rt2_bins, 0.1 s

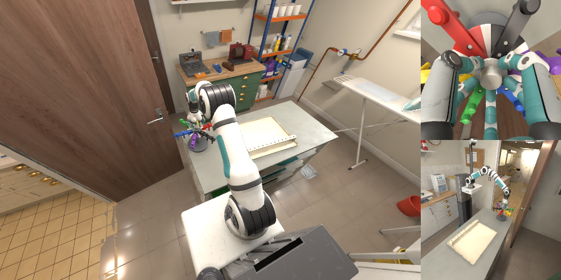R 704 -25 205, 0 0 -100, -1 100 0, 42, tips 0 -29 147, 28 -9 146, 17 23 147, -17 24 147, -28 -9 146. Base. Camera 14 157 933, 58 -25 -78, -39 -92 0

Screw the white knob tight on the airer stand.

0 128 128 128 127 127 168 187 128 128 128 128 128 128 128 128 128 128 128 128 128 128 128 128 128 128
